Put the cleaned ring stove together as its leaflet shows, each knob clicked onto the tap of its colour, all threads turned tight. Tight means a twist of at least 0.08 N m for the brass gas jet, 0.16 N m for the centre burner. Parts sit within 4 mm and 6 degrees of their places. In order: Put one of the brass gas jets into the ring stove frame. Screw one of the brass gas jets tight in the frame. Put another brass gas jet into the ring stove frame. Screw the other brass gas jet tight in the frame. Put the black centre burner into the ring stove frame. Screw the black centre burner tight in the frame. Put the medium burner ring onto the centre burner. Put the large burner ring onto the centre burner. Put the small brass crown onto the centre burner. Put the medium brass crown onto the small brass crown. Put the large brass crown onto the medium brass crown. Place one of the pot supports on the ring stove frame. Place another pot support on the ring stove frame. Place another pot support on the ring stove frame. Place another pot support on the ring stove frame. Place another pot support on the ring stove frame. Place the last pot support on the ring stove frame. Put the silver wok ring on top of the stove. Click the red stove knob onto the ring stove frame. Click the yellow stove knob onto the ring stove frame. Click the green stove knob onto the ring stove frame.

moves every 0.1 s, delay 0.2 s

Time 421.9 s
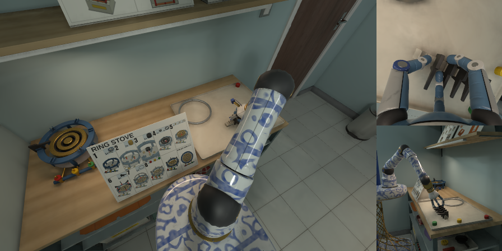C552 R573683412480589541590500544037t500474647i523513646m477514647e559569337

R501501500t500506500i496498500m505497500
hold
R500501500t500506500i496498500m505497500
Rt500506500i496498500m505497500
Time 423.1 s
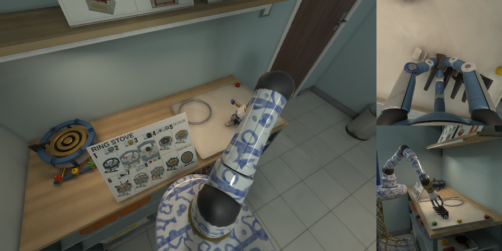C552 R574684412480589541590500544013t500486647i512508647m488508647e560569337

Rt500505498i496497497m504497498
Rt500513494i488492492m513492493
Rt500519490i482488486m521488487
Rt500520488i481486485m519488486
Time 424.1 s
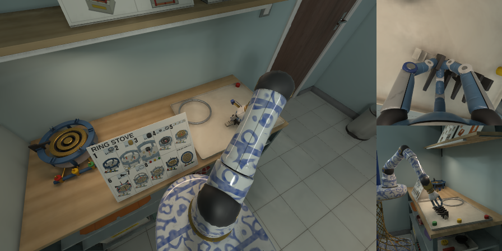C552 R574685412480589541590500544003t500487646i505506644m494506644e560569337

R500494500i486484488
R500490500
R500488500i487484488m513486490
R500486500
R500485500
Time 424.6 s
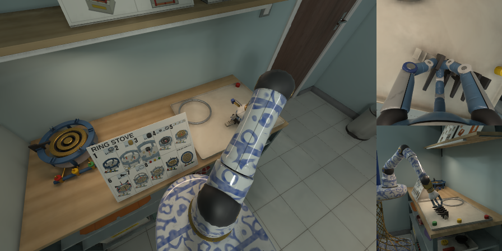C552 R574682412480589541590500544003t500487646i505505645m494505644e559567336

R499482500
R495479501i482488485m516489487
R484480502
R471483503
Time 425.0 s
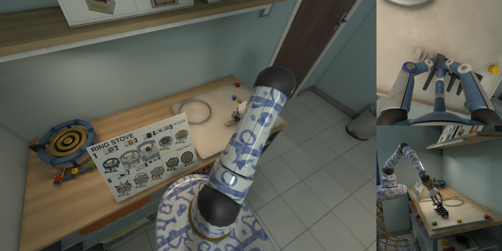C552 R574675412480589541590500544003t500487646i505505645m494505644e556563334

R460487505
R452489506
R448491506
R447492506
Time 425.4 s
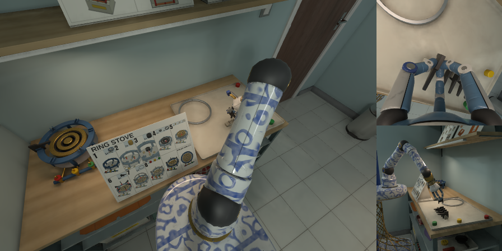C552 R560669413480589541590500544003t500487646i505505644m494505644e547557334

R446493506
R446493506
R445493507
R446493507
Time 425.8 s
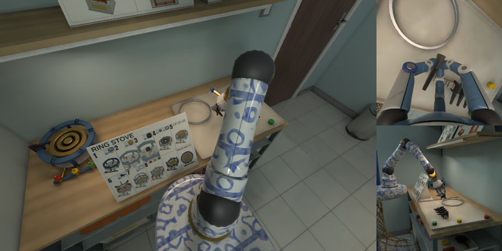C552 R538666416480589541590500544003t500487646i505505644m494505644e535553334

R446493507
R446492506
R446492507
R447493507
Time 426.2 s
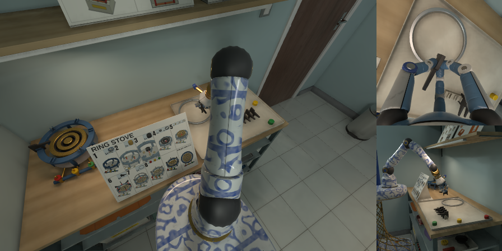C552 R515663419480589541590500544003t500487646i505505644m494505644e521552334

R450494506
R455494505
R462494505
R469495504501500500500
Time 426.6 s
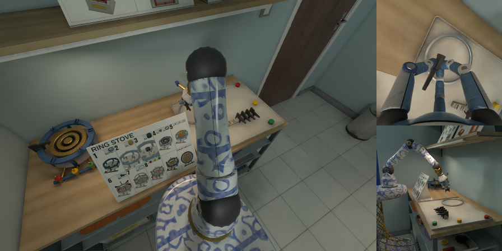C552 R494660421480589540590500544003t500487646i505505644m494505644e507553333

R477497503
R484497502
R491499501
hold
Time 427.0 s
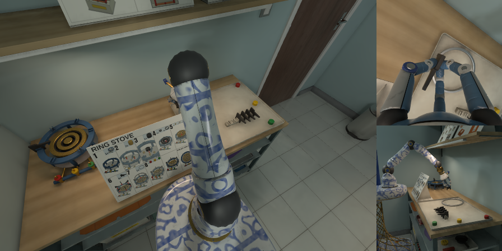C552 R482659423480589541590500544003t500487646i505505644m494505644e500554332

hold
hold
hold
B500503500
B501510500
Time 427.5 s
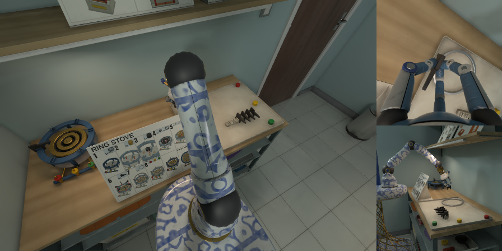C552 R480659423480589541590500544003t500487646i505505644m494505644e500554332

B501519500
B501526500
B502533500
B502539500
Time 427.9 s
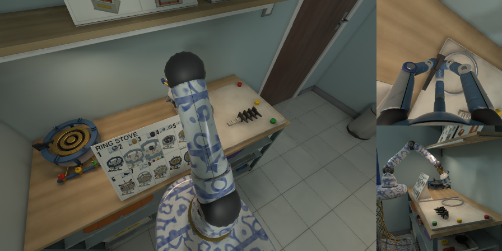C552 R480659423480589541590500544003t500487646i505505644m494505644e500554332

B502545500
B503550500
B503555500
B503558500
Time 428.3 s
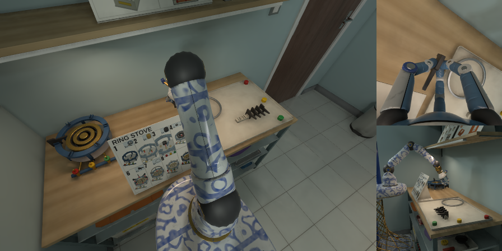C552 R480659423480589541590500544003t500487646i505505644m494505644e499554333

B503560500
B503560501
B503561501
B503559500
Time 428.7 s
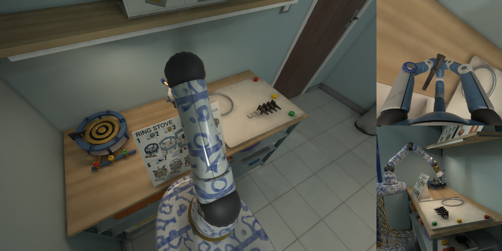C552 R480659423480589541590500544003t500487646i505505644m494505644e500554332

B503556500
B503554500
B503550500
B503544500
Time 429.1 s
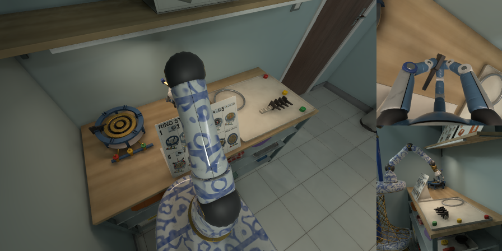C552 R480659423480589541590500544003t500487646i505505644m494505644e500554332

B502538500
B501532500
B501525500
B501516500
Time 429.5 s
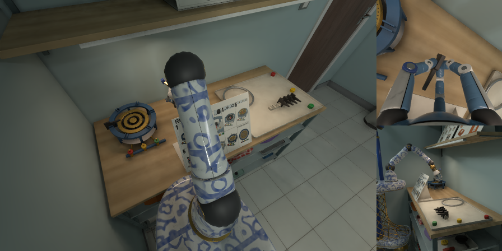C552 R480659423480589541590500544003t500487646i505505644m494505644e500554332

B501508500
hold
hold
R499499500
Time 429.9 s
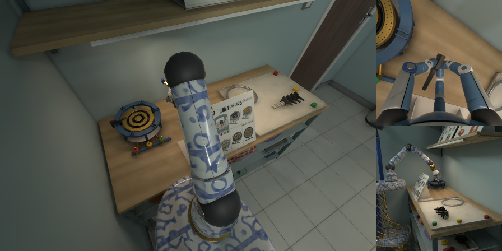C552 R480659423480589541590500544003t500487646i505505644m494505644e500554332

R491499499501498499500
R480498499501496499500
R470497498501494498500
R463497498502492498500
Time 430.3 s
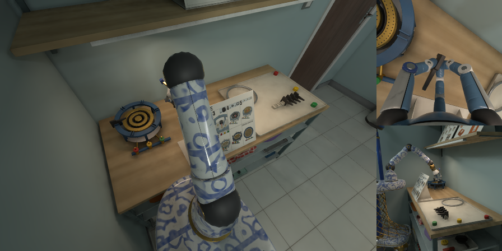C552 R476659423479589541589499546003t500487646i505505644m494505644e498555332

R455496498503490497500
R449495498503489497500
R445495497504489497500
R444495497504489496500
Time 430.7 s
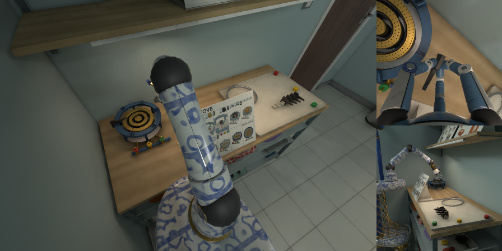C552 R458657422478588541581494558003t500487646i505505644m494505644e489557330

R443495497504489496500
R443495497504488497500
R443496497504488497500
R444496497504488497500
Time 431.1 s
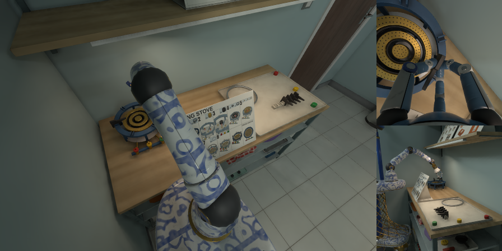C552 R435655420476587542570486570003t500487646i505505644m494505644e477563327

R447497497504489497500
R451498498504490497500
R459500498503492498500
R468503498502493499500
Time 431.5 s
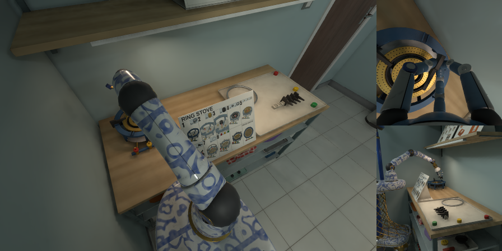C552 R412654419473587543558479579003t500487646i505505644m494505644e467573326

R481508499502496499500
R491510500501498500500
R498507500
R500502500
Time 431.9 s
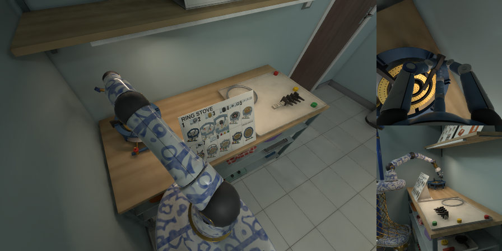C552 R403657419473586542552476582003t500487646i505505644m494505644e464580327

hold
hold
hold
hold
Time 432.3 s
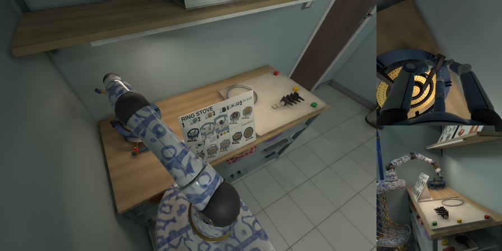C552 R403658419472586542552477582003t500487646i505505644m494505644e464580327

R500501500500499499500
R499503501499499498500
R498505502498499498500
R498506501498498498500
R498505501498498498500
R499505501498499498500
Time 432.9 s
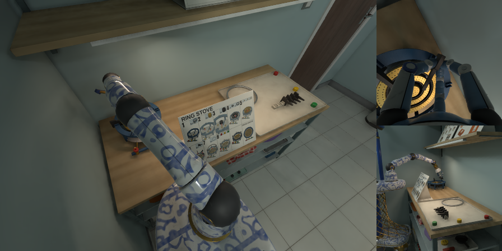C552 R402660419473587541550477583003t500487646i505505644m494505644e463584329

R499504501499499499500
R500503500
R500502500
R500502500
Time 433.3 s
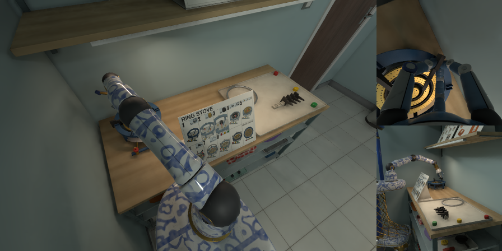C552 R402662419475589538548477585003t500487646i505505644m494505644e463587331

R500503500
R500502500
R500502500
R500503500
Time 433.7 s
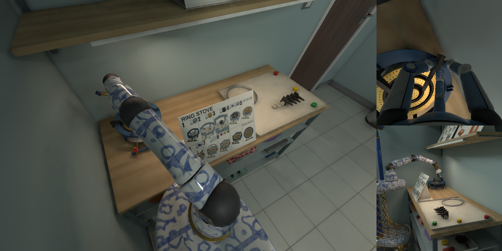C552 R402663419474589538548477585003t500487646i505505644m494505644e463588331

R500499500
R500499500
hold
hold
